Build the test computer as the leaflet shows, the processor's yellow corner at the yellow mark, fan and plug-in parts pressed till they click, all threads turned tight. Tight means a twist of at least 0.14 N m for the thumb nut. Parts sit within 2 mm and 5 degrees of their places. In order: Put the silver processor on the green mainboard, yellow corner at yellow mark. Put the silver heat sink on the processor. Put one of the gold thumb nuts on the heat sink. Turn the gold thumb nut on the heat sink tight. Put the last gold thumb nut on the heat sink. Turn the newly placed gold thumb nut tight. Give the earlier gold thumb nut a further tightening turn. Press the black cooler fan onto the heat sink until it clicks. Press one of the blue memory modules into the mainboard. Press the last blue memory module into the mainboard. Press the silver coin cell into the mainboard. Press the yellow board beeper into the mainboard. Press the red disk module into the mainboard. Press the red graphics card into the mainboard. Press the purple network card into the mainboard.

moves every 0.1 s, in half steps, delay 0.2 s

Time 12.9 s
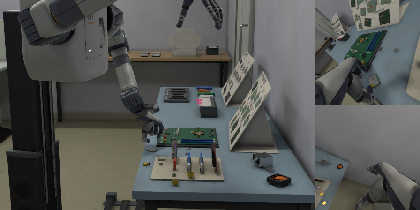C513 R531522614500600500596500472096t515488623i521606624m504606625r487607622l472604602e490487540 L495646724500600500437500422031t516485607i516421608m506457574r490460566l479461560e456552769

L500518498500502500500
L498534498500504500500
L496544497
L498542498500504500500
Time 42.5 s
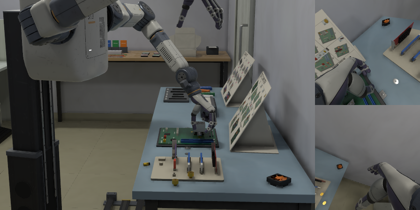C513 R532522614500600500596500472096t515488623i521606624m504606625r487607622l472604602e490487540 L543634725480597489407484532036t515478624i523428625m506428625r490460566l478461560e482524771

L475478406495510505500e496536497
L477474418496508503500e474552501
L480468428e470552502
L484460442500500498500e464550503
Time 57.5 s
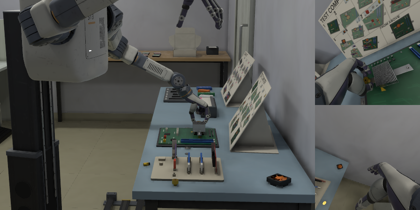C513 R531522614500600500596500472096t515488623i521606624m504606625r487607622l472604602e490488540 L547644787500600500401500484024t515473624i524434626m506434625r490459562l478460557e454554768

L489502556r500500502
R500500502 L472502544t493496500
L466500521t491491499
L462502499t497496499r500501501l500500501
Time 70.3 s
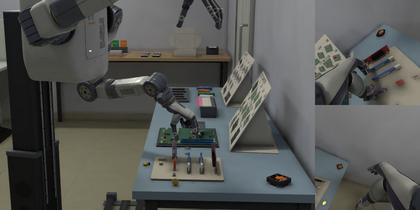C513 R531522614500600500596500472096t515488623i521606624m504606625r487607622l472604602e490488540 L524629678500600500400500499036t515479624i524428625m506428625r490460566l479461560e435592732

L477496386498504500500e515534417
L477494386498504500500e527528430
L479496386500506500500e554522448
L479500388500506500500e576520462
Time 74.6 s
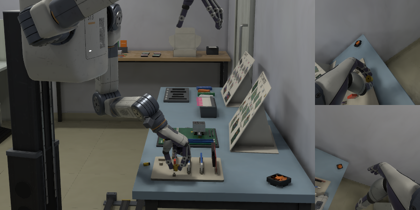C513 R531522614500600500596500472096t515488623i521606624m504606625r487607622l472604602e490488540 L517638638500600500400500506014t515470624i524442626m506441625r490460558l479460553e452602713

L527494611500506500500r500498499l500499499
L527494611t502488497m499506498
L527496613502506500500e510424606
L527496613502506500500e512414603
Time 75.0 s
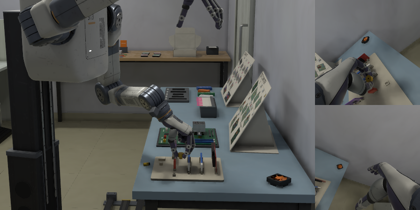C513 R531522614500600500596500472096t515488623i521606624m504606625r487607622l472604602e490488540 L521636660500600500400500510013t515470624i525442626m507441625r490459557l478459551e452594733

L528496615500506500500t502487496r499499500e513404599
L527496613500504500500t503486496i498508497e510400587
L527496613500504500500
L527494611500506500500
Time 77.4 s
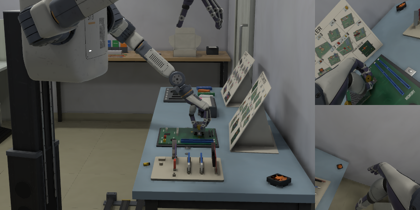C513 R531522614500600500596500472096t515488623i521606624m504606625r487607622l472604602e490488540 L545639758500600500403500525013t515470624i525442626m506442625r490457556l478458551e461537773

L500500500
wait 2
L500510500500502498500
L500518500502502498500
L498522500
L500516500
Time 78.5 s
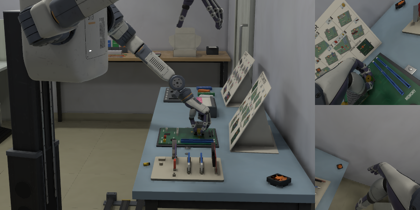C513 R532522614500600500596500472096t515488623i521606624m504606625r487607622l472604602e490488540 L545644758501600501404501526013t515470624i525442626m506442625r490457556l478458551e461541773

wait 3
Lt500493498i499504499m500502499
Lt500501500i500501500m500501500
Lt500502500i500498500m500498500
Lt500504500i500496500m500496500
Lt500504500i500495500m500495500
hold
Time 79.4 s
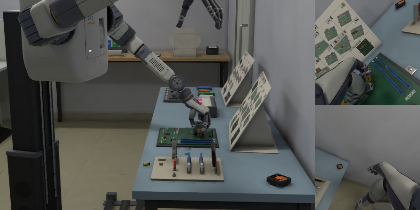C513 R531522614500600500596500472096t515488623i521606624m504606625r487607622l472604602e490488540 L545644758501600501404501526016t515472624i525441626m506441625r490457556l478458551e461541772

Lt500499500i500495500m500495500r500501502l500501501
Li499497500r500502506l501502505
L497500492r500501504l500501504
L493498481498500500500r501503504l500501503e500492502
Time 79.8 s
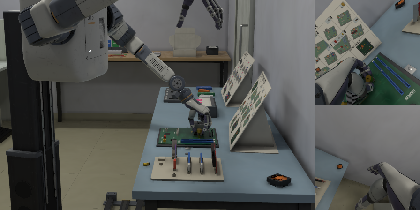C513 R531522614500600500596500472096t515488623i521606624m504606625r487607622l472604602e490488540 L545644758501600501404501526024t515474624i525435626m506435625r490458557l478459552e461541772

L499496474498500502500r500502504l500500502e500500500
L513496478
L526498501r500500502l501500502
L527500537r500499502
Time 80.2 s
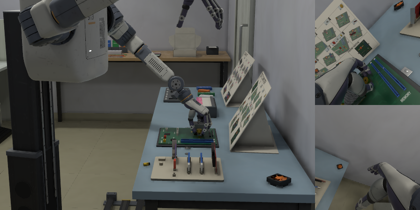C513 R531522614500600500596500472096t515488623i521606624m504606625r487607622l472604602e490488540 L544644755500600500403500526024t515473624i524434626m506434625r490461563l478460556e461541773

L515500554l500500502
L495500551l500500502
L478500533t492492499
L464502515t498496499
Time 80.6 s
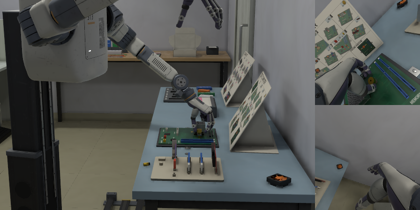C513 R531522613500600500596500472096t515488623i521606624m504606625r487607622l472604602e490488540 L547643760500600500403500526029t518478625i524434626m506434625r490460566l478460558e462544772

L464500489t500499500l501501501
L470500456e501464510
L481502436e513470508
L499502446i500509498e506502499
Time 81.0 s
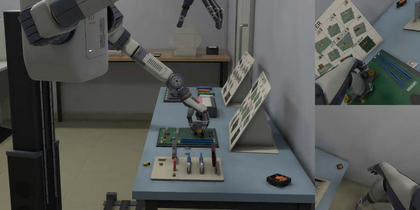C513 R532522614500600500596500472096t515488623i521606624m504606625r487607622l472604602e490488540 L542643762501600500403501526026t514472624i523428627m506434625r490460566l479461560e456545772

L516502466m501505499e501530492
L533500488i500501500m501506499
L538500511i500499500m501502500
L534500542
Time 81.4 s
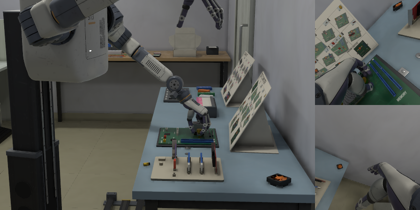C513 R531522614500600500596500472096t515488623i521606624m504606625r487607622l472604602e490488540 L543644753500600500403500526024t515473624i524435625m506433625r490460566l479461560e457544772

L518500556m500499500
L497500551
L480500533t491492499
L464502517
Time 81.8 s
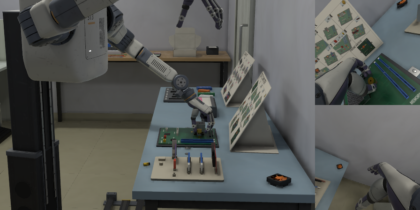C513 R531522613500600500596500472096t515488623i521606624m504606625r487607622l472604602e490488540 L548644760499600500403499526029t519478625i524434625m507434625r490460566l479461560e460546771

L463500493t500499500
L468500456e487476508
L479502436t501501500e501482506
L498502444i500509499e508498501
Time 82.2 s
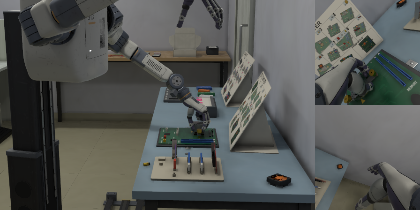C513 R532522614500600500596500472096t515488623i521606624m504606625r487607622l472604602e490488540 L543643763501600500403501526026t514472624i523429626m506434625r490460566l479461560e454547771

L518502467
L535500487i500501500m500506498
L538500511i500499500m500502500
L532500540
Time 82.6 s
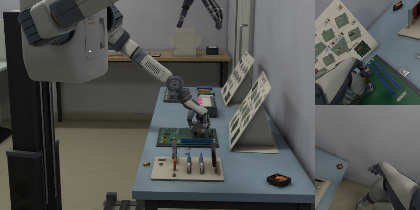C513 R531522614500600500596500472096t515488623i521606624m504606625r487607622l472604602e490488540 L543644753500600500403500526024t515473624i523435625m506433625r490460566l479461560e455546771

L516500556m500499500
L497498553
L480498533t492492498
L464502515
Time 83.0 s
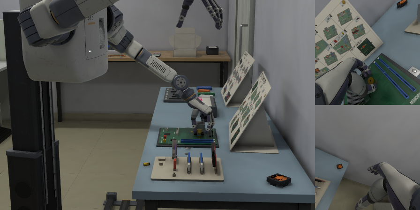C513 R531522613500600500596500472096t515488623i521606624m504606625r487607622l472604602e490488540 L548644760499600500403499526030t518478625i524434625m506434625r490460566l479461560e459548771

L462502491t500499500
L468500456e483480506
L479500436e494490503
L498502444i501509498
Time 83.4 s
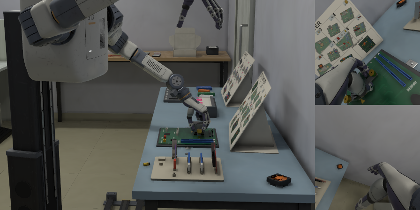C513 R532522614500600500596500472096t515488623i521606624m504606625r487607622l472604602e490488540 L542644762501600500403501526026t514472624i523428626m506433625r490460566l479461560e453548771

L518502467i500505499m501506499
L535500487i500501500m500506499
L538500511m500502500
L532502542
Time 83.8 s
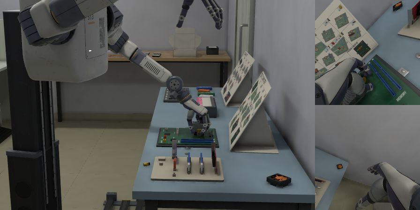C513 R531522614500600500596500472096t515488623i521606624m504606625r487607622l472604602e490488540 L543644753500600500403500526024t515473624i524435625m507433625r490460566l479461560e454548771

L516500556m500499500
L497498551
L480498533t492492498
L464504517
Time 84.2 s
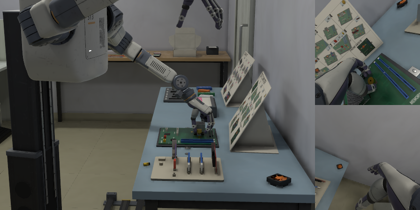C513 R531522613500600500596500472096t515488623i521606624m504606625r487607622l472604602e490488540 L547644760500600500403499526029t518478625i524434625m506434625r490460566l479461560e458549770

L465500493t500499500
L468500456
L479500436e497484506
L498502442i500508499e502506498
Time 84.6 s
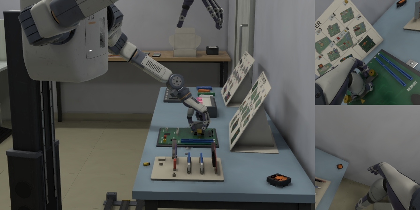C513 R532522614500600500596500472096t515488623i521606624m504606625r487607622l472604602e490488540 L543644763501600500403501526026t514472624i523429626m506433625r490460566l479461560e453549770

L518502467i500505499m500506499
L535500487i500501500m500507499
L536502511m500502500
L532502540i500499500
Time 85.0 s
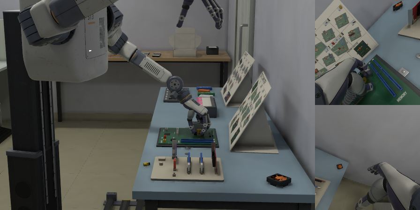C513 R531522614500600500596500472096t515488623i521606624m504606625r487607622l472604602e490488540 L543644753500600500403500526023t515472624i524435625m506433625r490460566l479461560e453549770

L515500554m500499500
L497498551t494497499
L480498535t491493498
L466502517t497496499
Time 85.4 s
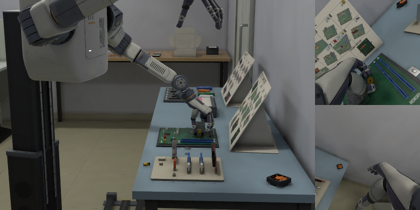C513 R531522613500600500596500472096t515488623i521606624m504606625r487607622l472604602e490488540 L547644760499600500403499526029t519478625i524434625m506434625r490460566l479461560e457550770

L463502493t500499500
L468498456
L479500436
L498502444i500509499e521482507
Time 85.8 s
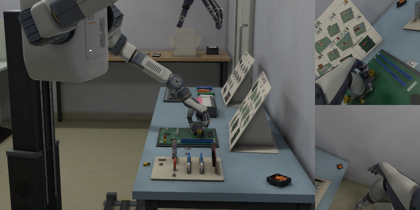C513 R532522614500600500596500472096t515488623i521606624m504606625r487607622l472604602e490488540 L542644762501600500403501526026t514472624i523428626m506434625r490460566l479461560e452550770

L518504465i500505499e526500501
L535500487i500501500m501506498
L538500511m500502499
L532500542i500499500
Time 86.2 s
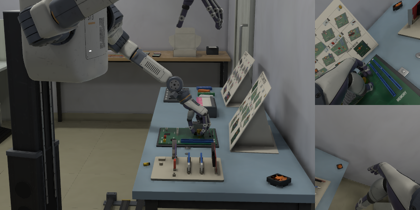C513 R531522614500600500596500472096t515488623i521606624m504606625r487607622l472604602e490488540 L543644753500600500403500526023t515472624i524435625m506433626r490460566l479461560e454547771

L516500556m500499500
L497500551
L480500533t492492498
L464502515t497496499
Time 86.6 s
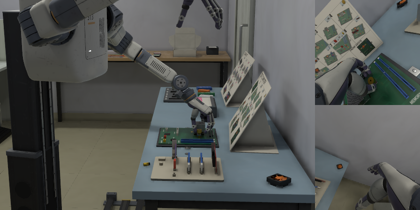C513 R531522613500600500596500472096t515488623i521606624m504606625r487607622l472604602e490488540 L547644760500600500403500526029t518478625i524434625m506434625r490460566l479461560e458549770

L463500493t500499500
L468498456
L479502436t501501501e499482506
L498502442t501501500i500509499e502506498
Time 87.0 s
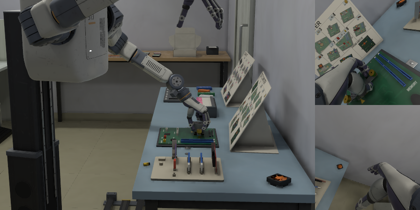C513 R532522614500600500596500472096t515488623i521606624m504606625r487607622l472604602e490488540 L542644763501600500403501526026t514472624i523428626m507433625r490460566l479461560e453549770

L518502467m500506499
L535500487i500501500m500506499
L538500511i500499500m500502500
L532502542
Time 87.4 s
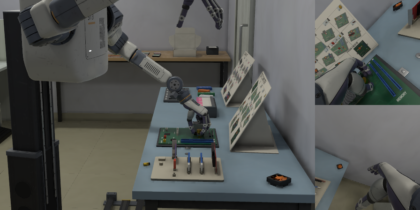C513 R531522614500600500596500472096t515488623i521606624m504606625r487607622l472604602e490488540 L543644753500600500403500526024t515473624i524435625m506433625r490460566l479461560e453549770

L521500552m500499500
L514500541t493496500
Lt491491499
Lt495491499
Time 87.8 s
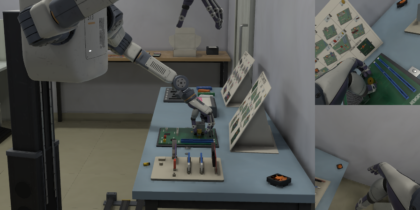C513 R531522613500600500596500472096t515488623i521606624m504606625r487607622l472604602e490488540 L548644760499600500403499526031t520480625i524434625m506434625r490460566l479461560e458550770

Lt499497499
L500498498t501500500
Lt502502500
L498498498
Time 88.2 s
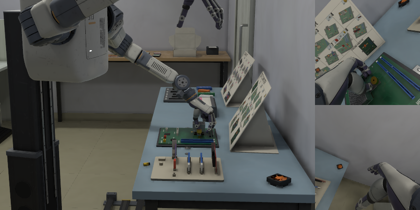C513 R532522614500600500596500472096t515488623i521606624m504606625r487607622l472604602e490488540 L549644761500600500403500526022t513471624i524434625m506434625r490460566l479461560e458551769

Lt503502500
L500498498
hold
hold
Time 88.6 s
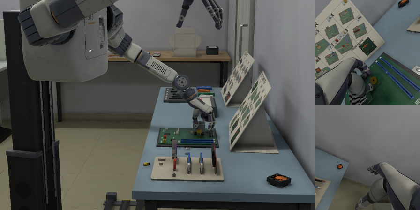C513 R531522614500600500596500472096t515488623i521606624m504606625r487607622l472604602e490488540 L549644761500600500403500526025t514473624i524434625m506434625r490460566l479461560e458551769

hold
L487500508t503499500
L474500516
L462502515t502498500
L462500505t499499500
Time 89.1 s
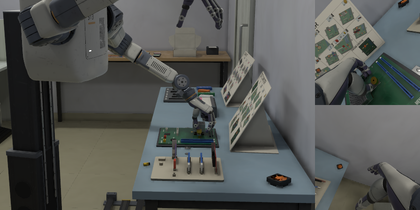C513 R532522614500600500596500472096t515488623i521606624m504606625r487607622l472604602e490488540 L548644761500600500404500526025t515474624i524434625m506434625r490460566l479461560e457551770

L466500472
L474502443e491480507
L491502437t499500500i501508499e498500500
L506502455i500509498e503518494
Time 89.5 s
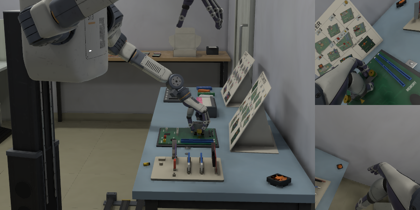C513 R532522614500600500596500472096t515488623i521606624m504606625r487607622l472604602e490488540 L542643762501600500403501526027t516473624i523427626m506434625r490460566l479461560e452549770

L511500480i500502499m500507498e507514495
Li500499500m500503499
L504502499m500501500
hold
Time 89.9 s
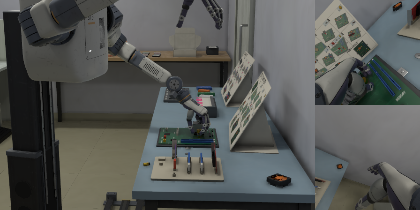C513 R531522613500600500596500472096t515488623i521606624m504606625r487607622l472604602e490488540 L542643753500600500403500526023t515473624i524436625m506433625r490460566l479461560e452550770

hold
L514500500
L529500506
L534500530m500499500
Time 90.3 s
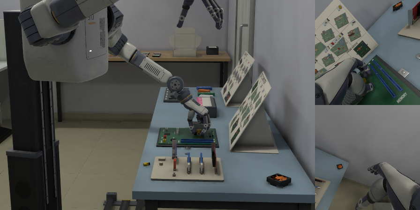C513 R532522614500600500596500472096t515488623i521606624m504606625r487607622l472604602e490488540 L543644753500600500403500526024t515473624i524434625m506434625r490460566l479461560e453550770

L523500553
L503500556
L486498544t491495499
L471500522t494493499
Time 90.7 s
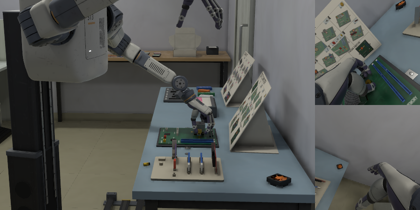C513 R531522613500600500596500472096t515488623i521606624m504606625r487607622l472604602e490488540 L547644757499600500403499526029t523477625i524434625m506434625r490460566l479461560e457551769

L462502503t499498500
L465500468t501500500
L472500441
L490502437i500507499
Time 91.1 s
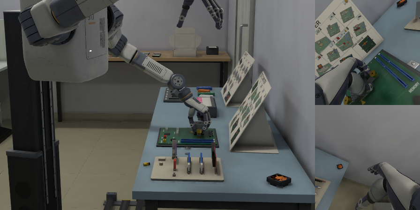C513 R532522614500600500596500472096t515488623i521606624m504606625r487607622l472604602e490488540 L543644763500600500403500526024t513472624i524432626m506433625r490460566l479461560e452551769

L510504456i499508499m501504499
L528502482i500502500m501508499
L538500501m500503499
L534500530i500499500m500501500
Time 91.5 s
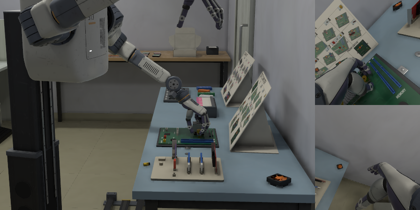C513 R532522614500600500596500472096t515488623i521606624m504606625r487607622l472604602e490488540 L542644754500600500403500526025t515473624i524434625m506431626r490460566l479461560e452549770

L525500551i500499500m500499500
L503498554
L486498544t491495499
L471500524t493492499e472496502
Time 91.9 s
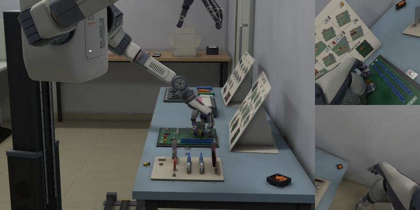C513 R531522614500600500596500472096t515488623i521606624m504606625r487607622l472604602e490488540 L547644757499600500403499526028t523477625i524434625m507434625r490460566l479461560e457550770

L462504505t499498500e470488504
L466500470e485472510
L472500443e491480507
L494502454i500506499e500500500
